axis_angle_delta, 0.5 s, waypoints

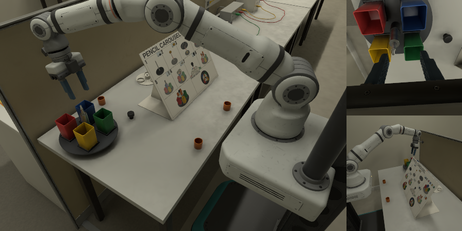R 667 293 202, -24 -2 -97, 8 -100 0, 52. Base. Camera -9 670 703, 44 -61 -66, -81 -58 -1

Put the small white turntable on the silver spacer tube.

position: 2.3 -11.9 -1.0; rotation: 0.00 0.02 1.00 19.3
base: 0.0 0.0 0.0
